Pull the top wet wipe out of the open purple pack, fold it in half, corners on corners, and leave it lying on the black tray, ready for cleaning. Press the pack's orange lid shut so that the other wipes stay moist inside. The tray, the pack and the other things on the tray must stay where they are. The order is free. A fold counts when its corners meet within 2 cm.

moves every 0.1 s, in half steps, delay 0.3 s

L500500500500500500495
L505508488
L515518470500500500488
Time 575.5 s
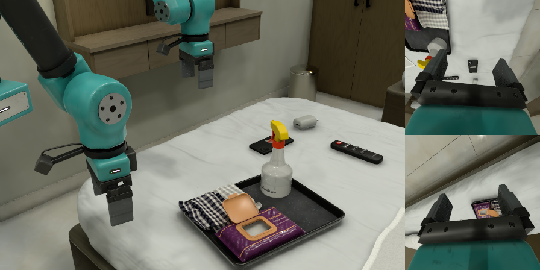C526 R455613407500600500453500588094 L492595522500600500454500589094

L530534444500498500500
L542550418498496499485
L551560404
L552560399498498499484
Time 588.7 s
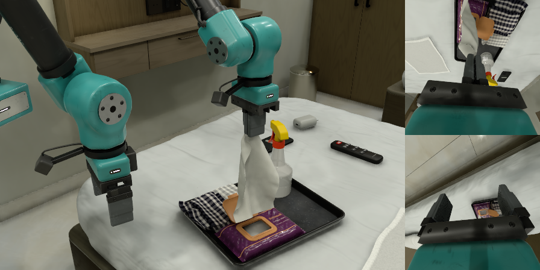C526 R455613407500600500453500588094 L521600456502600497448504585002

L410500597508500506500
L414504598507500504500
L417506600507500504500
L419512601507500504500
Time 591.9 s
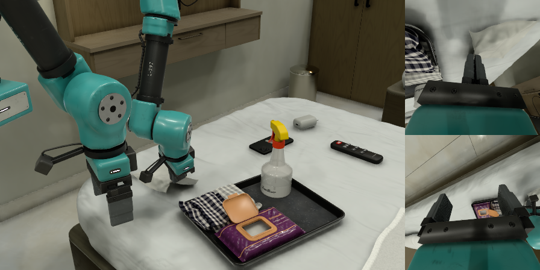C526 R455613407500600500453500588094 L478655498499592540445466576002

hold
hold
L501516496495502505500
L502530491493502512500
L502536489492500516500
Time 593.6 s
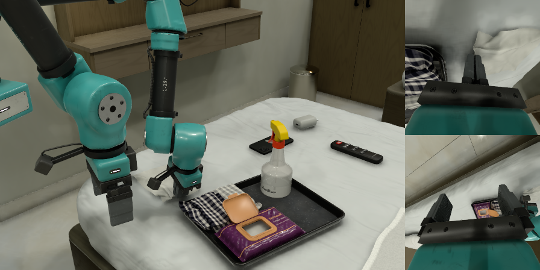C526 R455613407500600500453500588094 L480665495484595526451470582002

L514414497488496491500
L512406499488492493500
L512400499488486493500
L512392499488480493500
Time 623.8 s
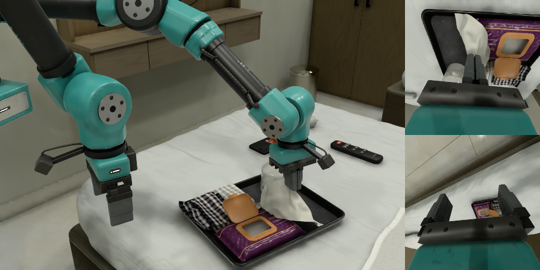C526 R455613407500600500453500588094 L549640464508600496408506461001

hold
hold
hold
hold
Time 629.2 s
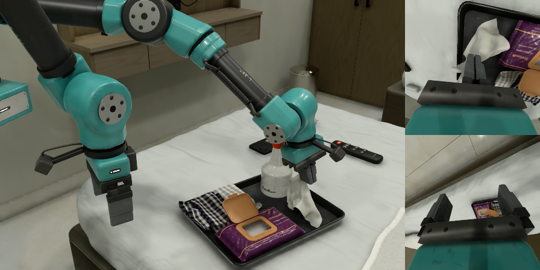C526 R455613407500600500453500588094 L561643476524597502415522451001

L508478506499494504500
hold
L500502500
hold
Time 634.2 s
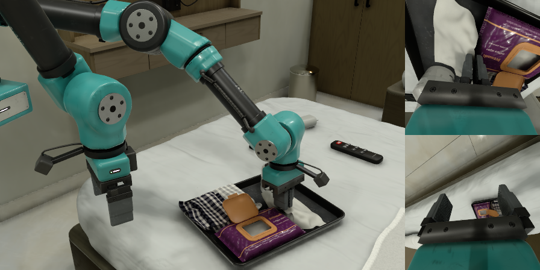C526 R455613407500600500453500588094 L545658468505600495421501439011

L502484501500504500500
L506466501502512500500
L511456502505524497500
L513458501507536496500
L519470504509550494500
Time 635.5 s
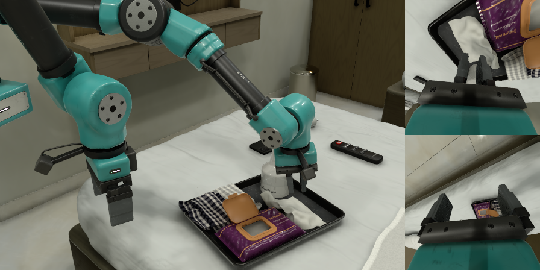C526 R455613407500600500453500588094 L553647470514599503402514516019

L511526512521564493500
L509526510519564493500
L511522512519564493500
L509522510519556493500
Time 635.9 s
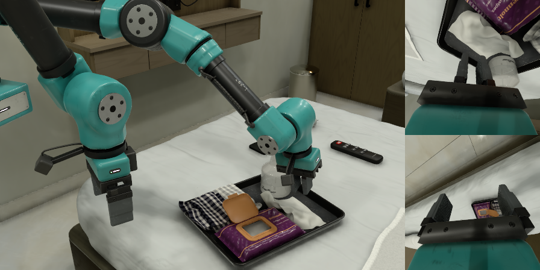C526 R455613407500600500453500588094 L557650472522597508423512563019

L508520506515546494500
L505510503508526498500
L500504502502508500500
L500500500
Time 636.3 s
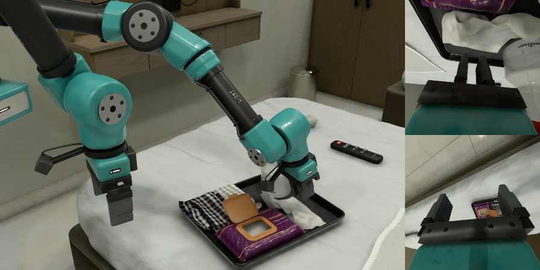C526 R455613407500600500453500588094 L559655475531595510461503592019

hold
L500502500500502500504
L503512497500508502500
L509524494499516502505
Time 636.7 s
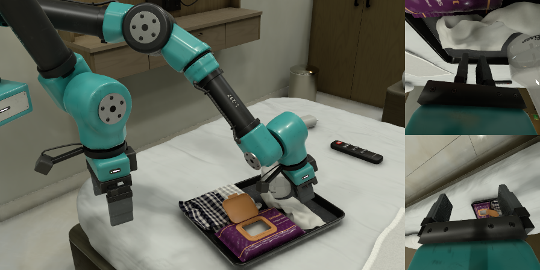C526 R455613407500600500453500588094 L560656475533594509472500596019

L511530493499520502500
L511526495500518502500
L505514495500510502500
L501504498
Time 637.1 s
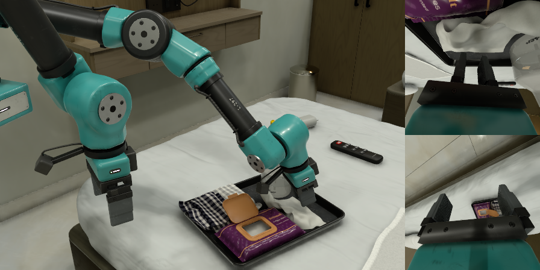C526 R455613407500600500453500588094 L560659474532594507479500598026

hold
hold
hold
L500504500
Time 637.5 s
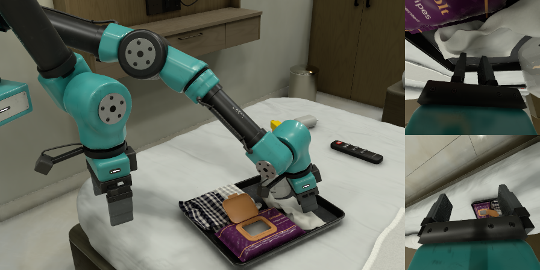C526 R455613407500600500453500588094 L562662474532595504487500599026

L500510500
L500512500
L500510500
L500508500
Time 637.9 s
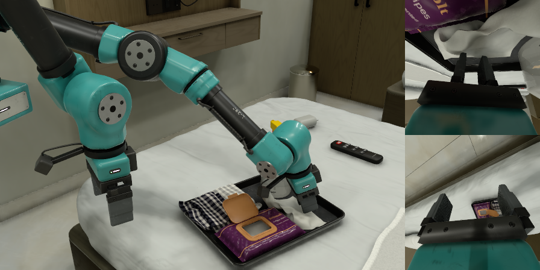C526 R455613407500600500453500588094 L562663474532595504487500599026

L498512500
L500512500
L500510500
L500500500
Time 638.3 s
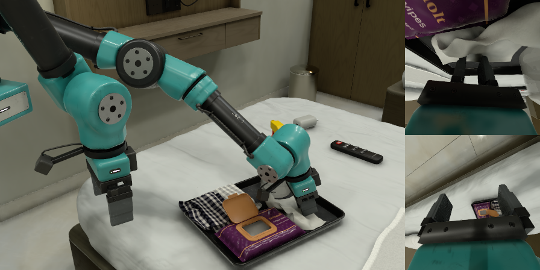C526 R455613407500600500453500588094 L562665474531595504487500599026

hold
hold
hold
hold
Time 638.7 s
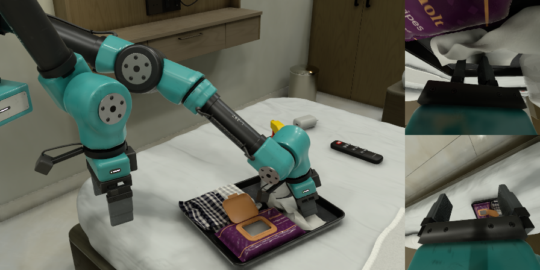C526 R455613407500600500453500588094 L562666474531595504487500599026

hold
L500500498500498500500
L495502495500488500500
L492502494500476500500
L492504492500470500500
L490504492500470500500
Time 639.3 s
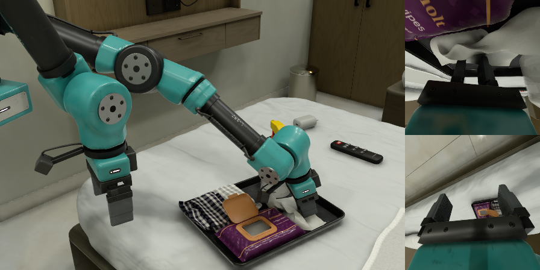C526 R455613407500600500453500588094 L562666473531595505485500599026

L488506493500470500500
L490506492500472500500
L492506494500482500500
hold
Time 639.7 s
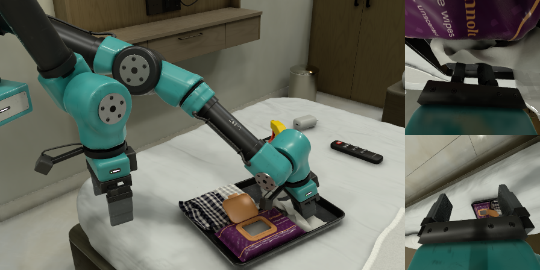C526 R455613407500600500453500588094 L560666472530595511464500593026

hold
hold
hold
L498490500
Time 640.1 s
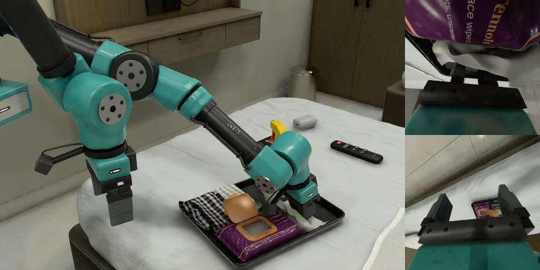C526 R455613407500600500453500588094 L559666471528595514454500589026

L496472499
L495456497500498500500
L493456496496494501500
L495460497488476501500
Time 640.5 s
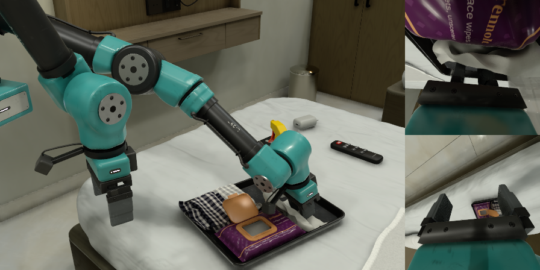C526 R455613407500600500453500588094 L559665471528595515454500589026

L496468499480454501500
L496480499473444500500
L498490500471442501500
L498494500472440503500
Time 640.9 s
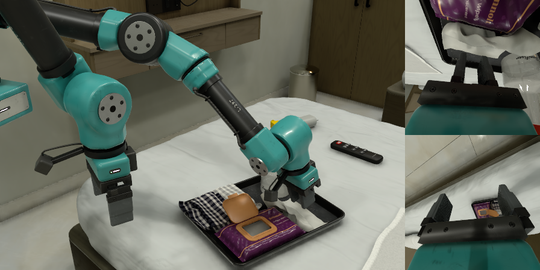C526 R455613407500600500453500588094 L557656470526596512443505582026

L498492499474440502500
L500494500474442502500
L500496500474440502500
L498500499476438504500
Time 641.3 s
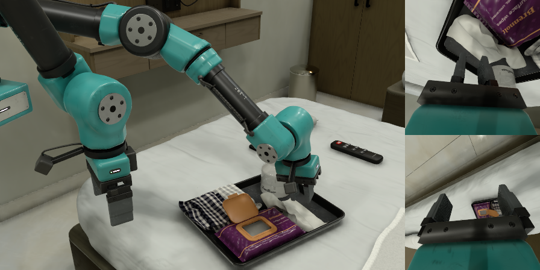C526 R455613407500600500453500588094 L557653470522598503413518545026

L498504499479440507500
L500506500480440509500
L500508498480438509500
L499508496480440511500
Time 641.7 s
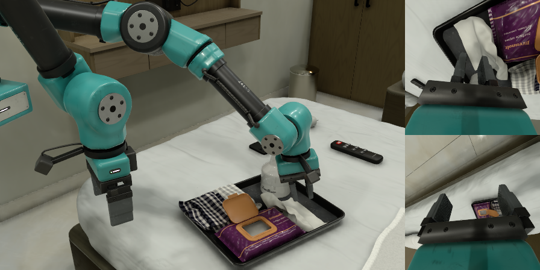C526 R455613407500600500453500588094 L557653470520598494402520497026

L500506498480442511500
L500506498481446508500
L502504500485456506500
L500504500493476504500
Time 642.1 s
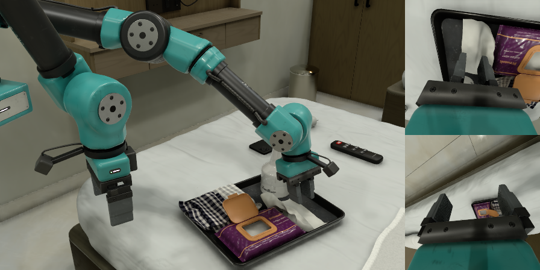C526 R455613407500600500453500588094 L557654469517598487414508450026

hold
hold
hold
L505510503503506495500
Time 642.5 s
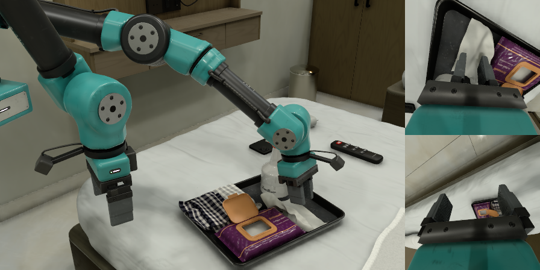C526 R455613407500600500453500588094 L556655469517597483430500429026

L508520506506512490500
L508526506505514488500
L510524506505512488500
L505516503503508495500
hold
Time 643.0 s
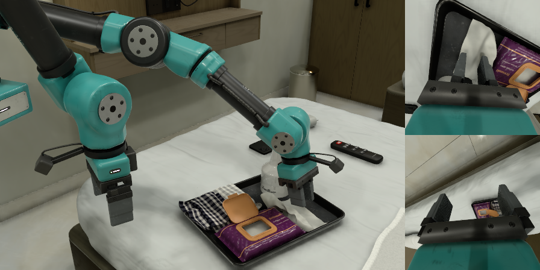C526 R455613407500600500453500588094 L557657470519597484427504432026

L500500500
hold
hold
L500504500
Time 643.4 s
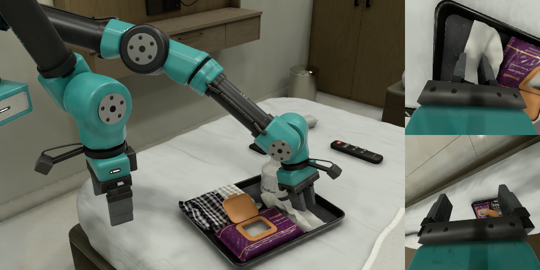C526 R455613407500600500453500588094 L558661471523596485423509437026

L500510500
L500512500
L500510500500500498500
L500510500
L500510500
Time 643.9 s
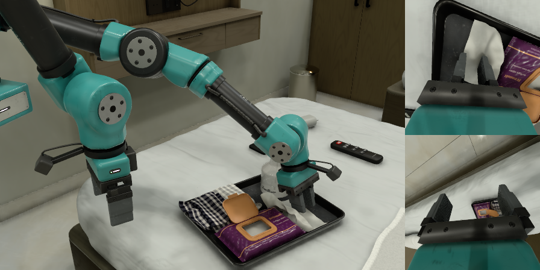C526 R455613407500600500453500588094 L558662471523596485423509437026

L500510500
L500510500
L500510500
L500512500
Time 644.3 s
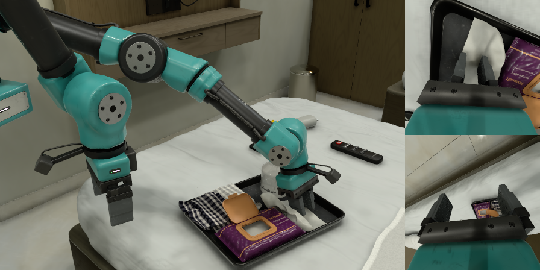C526 R455613407500600500453500588094 L559664471524596485423509437026

L500512500
L498500500
L498500500
hold
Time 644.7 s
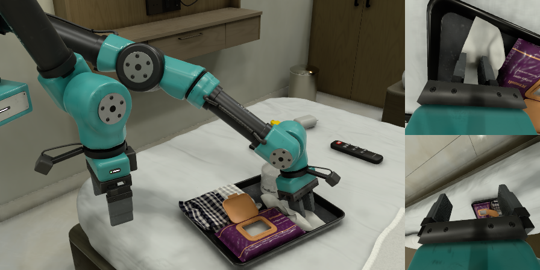C526 R455613407500600500453500588094 L559666471524596485423509437026

hold
hold
hold
L500502498
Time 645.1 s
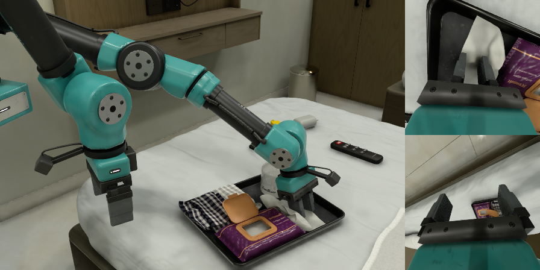C526 R455613407500600500453500588094 L558666471523596485423509437026

L495502497499500502500
L490504494497500505500
L490506492496500507500
L488506491496500507500
L488506491495500505500
L488506493495500505500
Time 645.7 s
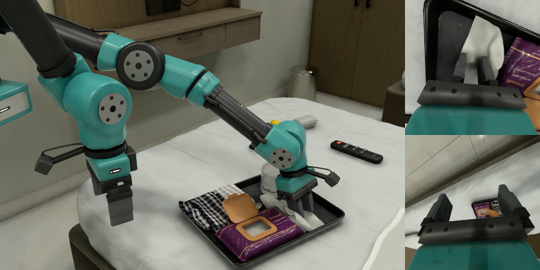C526 R455613407500600500453500588094 L558666470522596484423507437026

hold
hold
L498504499500500500492
hold
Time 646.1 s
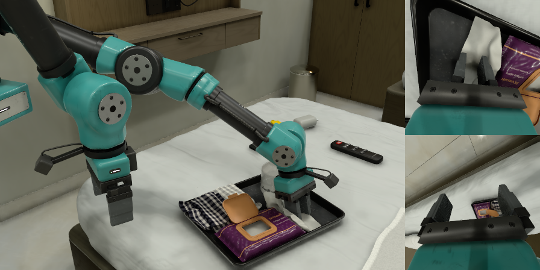C526 R455613407500600500453500588094 L555666469517597481423501437026

L500506500500500500492
L500506500500500500492
L500506500500500500494
L500506500500500500496
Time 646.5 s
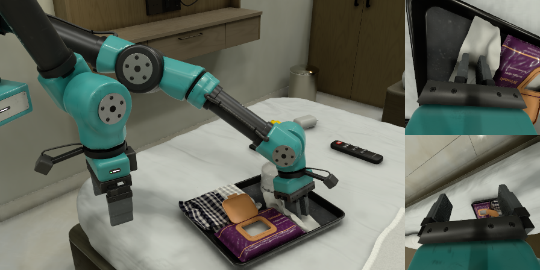C526 R455613407500600500453500588094 L555666468517597480423500437018

L498506500500500500497
hold
hold
hold
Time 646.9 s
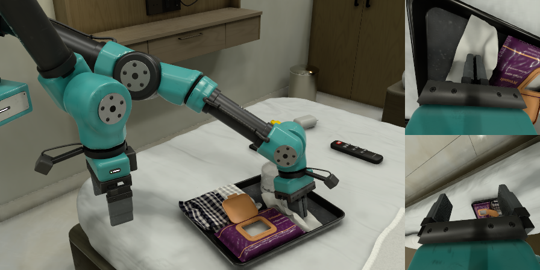C526 R455613407500600500453500588094 L555666468516597480423500437003

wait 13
L500508500
hold
L498506500
hold
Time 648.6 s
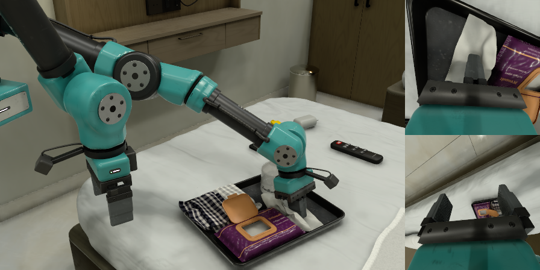C526 R455613407500600500453500588094 L555666468516597480423500437000

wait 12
L498504500
hold
L498506500
hold
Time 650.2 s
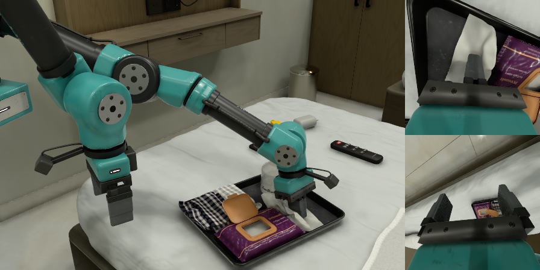C526 R455613407500600500453500588094 L555666468516597480423500437000

hold
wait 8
L498496500500500498507
L500486500500498498512
L507478503501498496500
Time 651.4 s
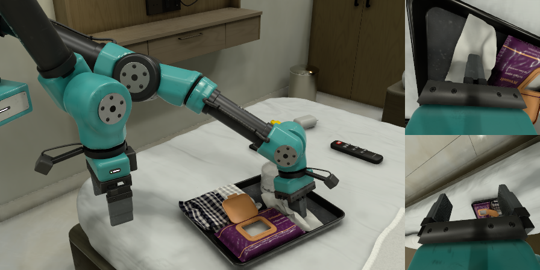C526 R455613407500600500453500588094 L555666468516597480423500437000

L514480505504498493509
L521482509505496488500
L523490509505496486500
L516494507504496489500
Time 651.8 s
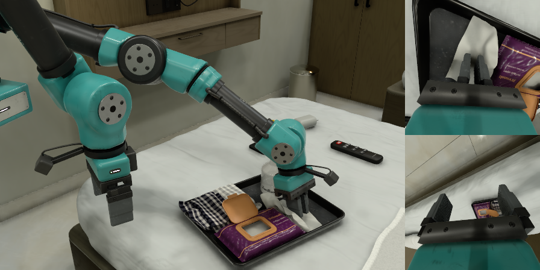C526 R455613407500600500453500588094 L555664468518597481423502436012

L505500503501498496500
hold
hold
hold
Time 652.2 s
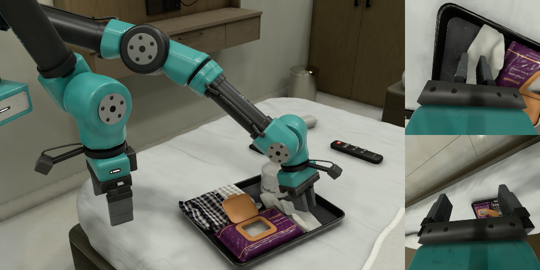C526 R455613407500600500453500588094 L560661470527595485426510434020

L500504500
L500510500
L500512500
L500512500
L500510500
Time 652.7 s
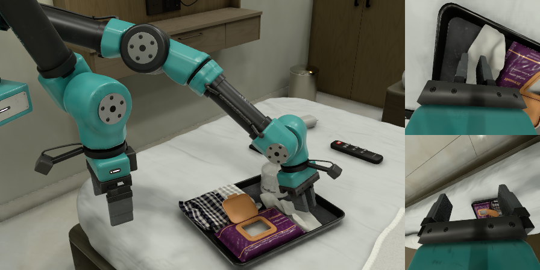C526 R455613407500600500453500588094 L560662470527595485426511434020

L500512500
L500510500
L500512500502500501500
L502510500
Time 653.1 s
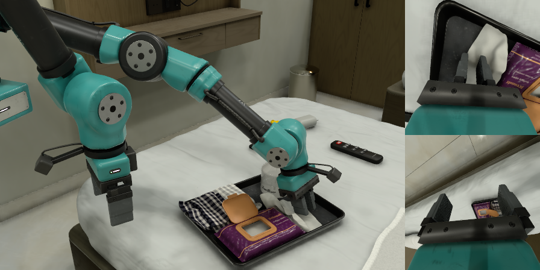C526 R455613407500600500453500588094 L560664470527595485426511434020

L500512498
L498500500
hold
hold
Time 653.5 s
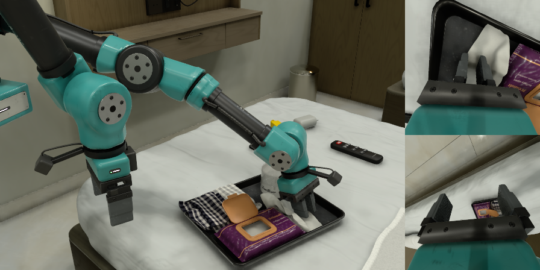C526 R455613407500600500453500588094 L560666470526595486426511434020

hold
hold
hold
L498502499498500500500
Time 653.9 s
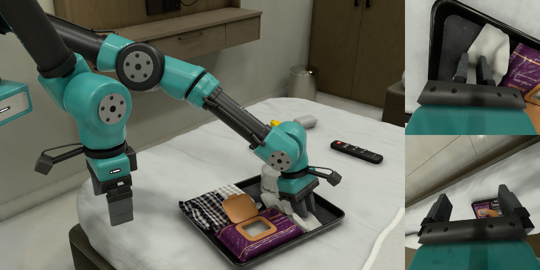C526 R455613407500600500453500588094 L560666470526596486425511434020

L493504496497500503500
L488506495497500505500
L486508495496500507500
L486510495496502507500
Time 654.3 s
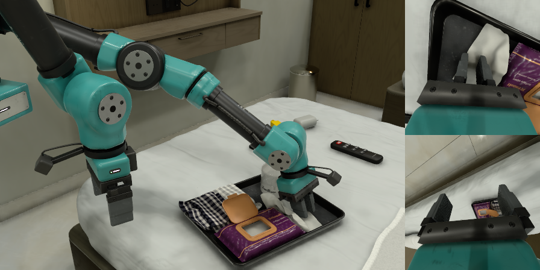C526 R455613407500600500453500588094 L559666470526596485425510434020

L485510495496500507500
L485510495496500509500
L485510495496500509500
L485510495
